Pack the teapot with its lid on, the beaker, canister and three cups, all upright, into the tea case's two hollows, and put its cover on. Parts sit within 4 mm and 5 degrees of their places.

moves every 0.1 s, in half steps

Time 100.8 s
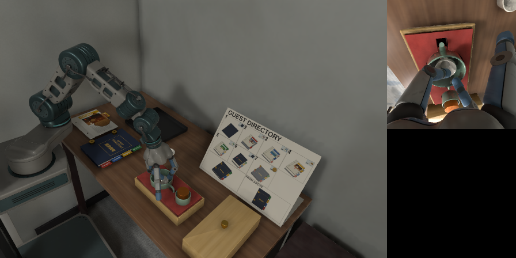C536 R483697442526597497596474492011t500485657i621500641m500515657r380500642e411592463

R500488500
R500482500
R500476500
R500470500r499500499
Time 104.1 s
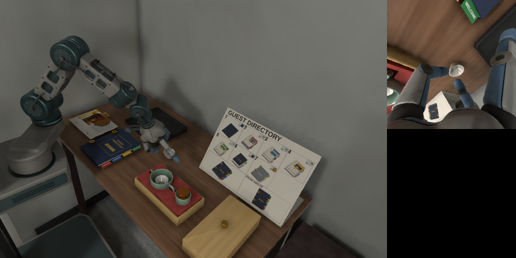C536 R474695484528593525569463562023t500479657i624500638m500521658r376500638e401589472

R504510502
R508522506
R512536510
R516544510
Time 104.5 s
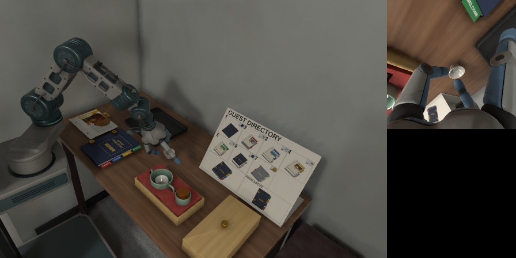C536 R476699485527593525569463562023t500479657i624500638m500521658r376500638e404591472

R516546512
R514542510
R510532508
R506522506
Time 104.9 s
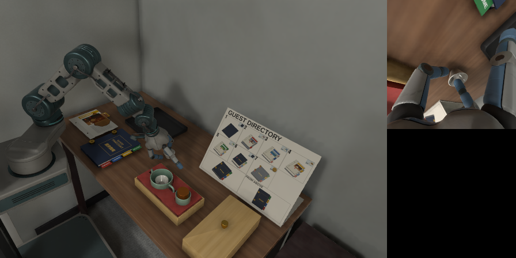C536 R479708487527593525569463562023t500479657i624500638m500521658r376500638e411596472

R502512504
R500504502
hold
hold
Rt500504500m500495500
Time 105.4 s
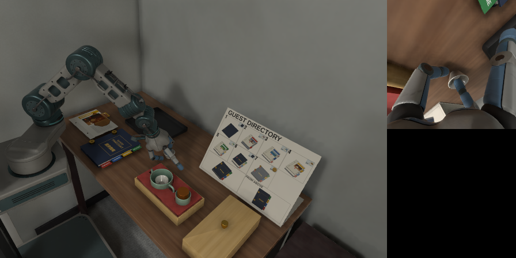C536 R479709488528593525569463562023t500479657i624500638m500521658r376500638e412597472

hold
Rt500504500m500495500
Rt500504500m500495500
Rt500504500m500495500
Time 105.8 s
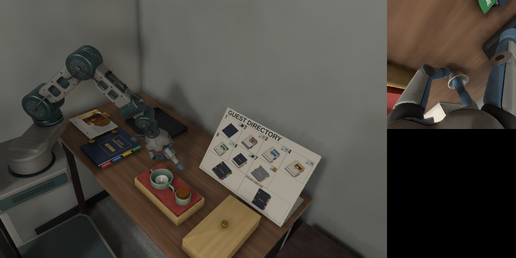C536 R479709488528593525569463562013t500484657i624500638m500516658r376500638e412597472

Rt500505500m500495500
Rt500505500m500495500
Rt500505500m500495500
Rt500505500m500494500
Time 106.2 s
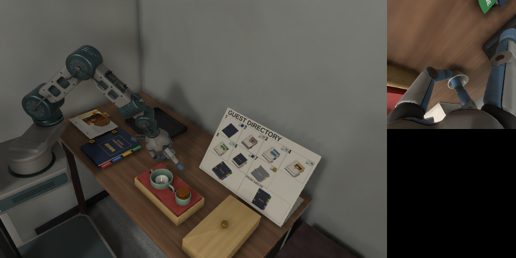C536 R479709488528593525569463562001t500490657i624500638m500510658r376500638e412597472

Rm500499499
Rt500507495i499500501m500487492r501500501
Rt500514490i496500504m500475483r504500504
Rt500519486i493500506m500468476r507500506
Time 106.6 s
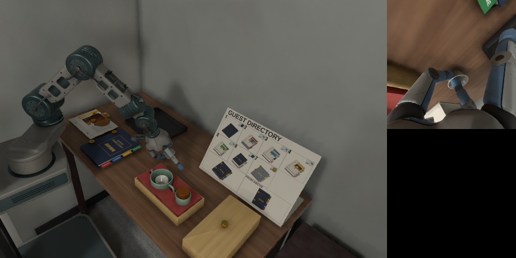C536 R479709488528593525569463562000t500492656i623500640m500508657r377500639e412597472

Ri493500506r507500506
R500494500t500518488i493500506r507500505
R500482500i493500505r507500505
R500470498500502500500i494500504r507500505
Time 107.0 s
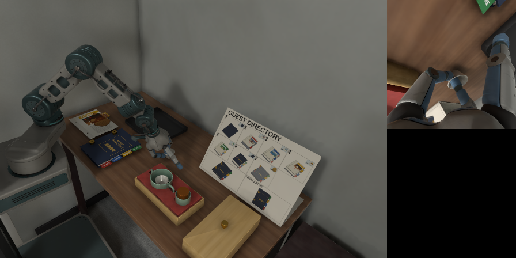C536 R479708488528593525569463562000t500493656i614500647m500508657r386500647e411596473

R500464496500504502500i495500504r507500505
R500458488498508504500i493500504r507500505
R499448474494516508500
R495440456490524514500
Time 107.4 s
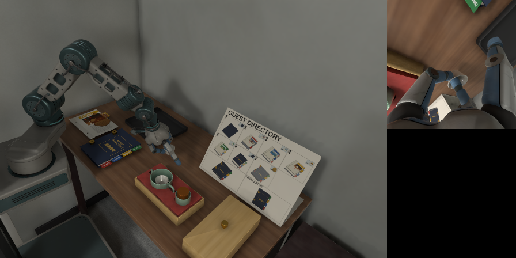C536 R479699485527594521574466558000t500493656i606500652m500508657r394500652e406592473

R496436440489530518500i495500503r500500499
R496440428489532520500i494500503r498500499
R496446422489532520500r500500499
R495452418491532520500r503500502
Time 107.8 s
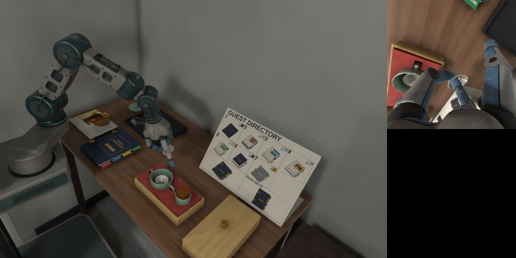C536 R477687471518598509589480542000t500493656i600500655m500508657r393500652e404587472

R497456414491532520500i497500501r502500501
R497462412493530522500r504500502e523504479
R495470410493530522500r502500501e531510475
R495482418495528520500e535512473
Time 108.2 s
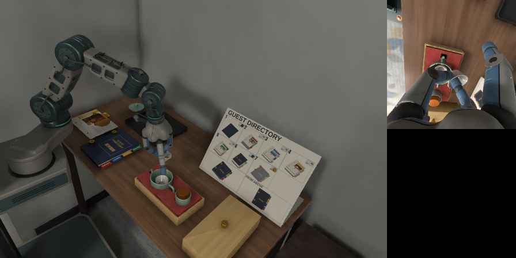C536 R476679453505600502597495522000t500493656i597500656m500508657r398500654e408587468

R496496434498522516500r502500501
R499506456498516510500
R499508474498510506500
R498508488
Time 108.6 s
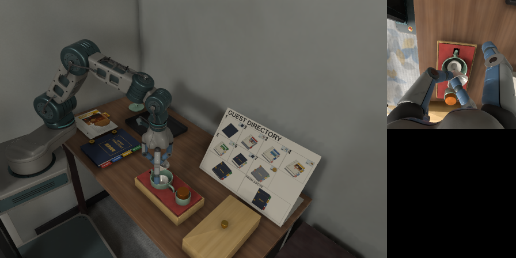C536 R475679443496600500600503509000t500493656i597500656m500508657r399500655e413589464

R500506494500502502500
R500504498r502500501
hold
hold
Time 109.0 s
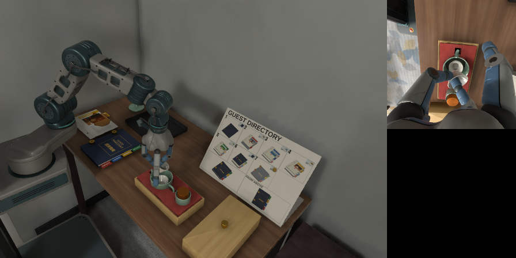C536 R475680442496600500600504508000t500493656i597500656m500508657r401500655e414589463

R500500500
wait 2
R500502500
R500504500498500502500
R500508500496500502500
R502512502496500502500
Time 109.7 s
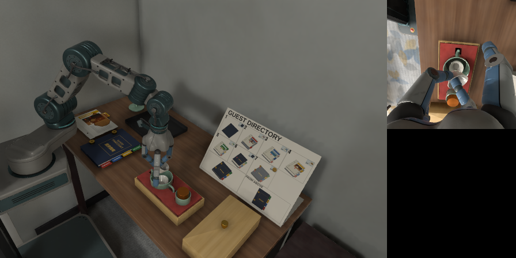C536 R475681442495600499600505508000t500493656i597500656m500508657r401500655e415590464

R500520502
R500526502498500500500
R500534500
R500540500
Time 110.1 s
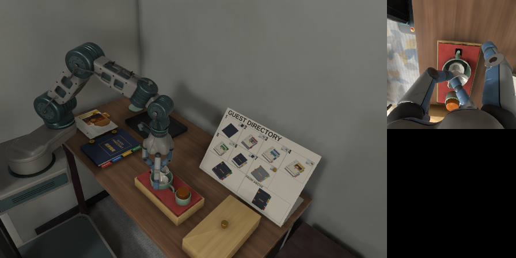C536 R475686442494600497599506508000t500493656i597500656m500508657r401500655e416591464

R500540498
R500536500
R500528500t500517489m500469476r501500500
R500522500
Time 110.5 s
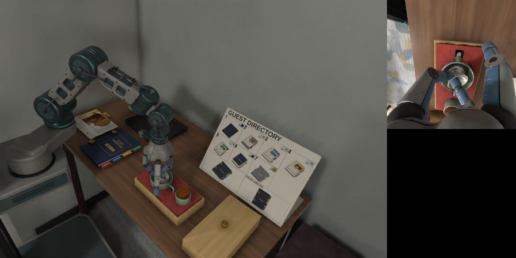C536 R475694442494600497599506508000t500493656i597500656m500508657r401500656e419594463

R500516500
R500510500
R500506500
hold
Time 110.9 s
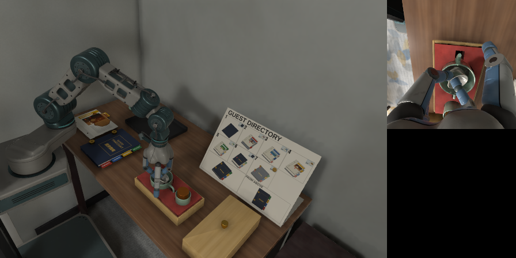C536 R475696442494600497599506508000t500493656i597500656m500507657r402500655e420595463

hold
R500498500
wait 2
Rt500513492m500476483r501500500
Rt500505498m500491495r501500500
Rt500499500m500501500r499500500
Rt500497500m500503500r499500500
Rt500495499m500504499
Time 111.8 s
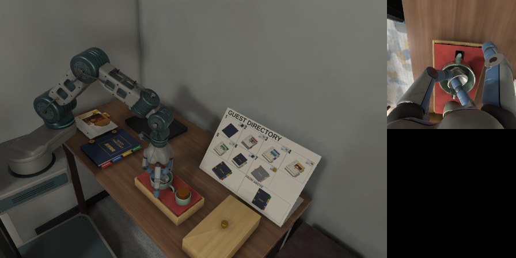C536 R475696442494600497600506508002t500490656i597500656m500510657r402500655e420595463

Rm500503499
Rt500498500i505500498m500504500r496500498
Rt500499501i512500494r489500494
Rt500499501i517500490r485500491
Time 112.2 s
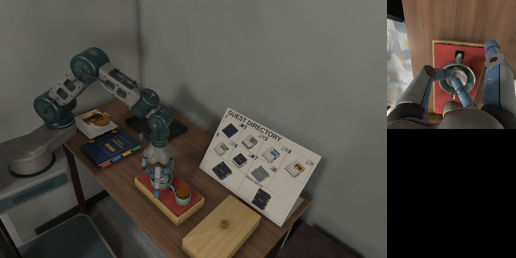C536 R475696442494600497600506508009t500486656i604500653m500514657r395500652e420595463

Rt500498501i516500490r484500490
R500498500i514500490r486500490
R502496500i510500492r489500491
R502494500i507500494m500501500
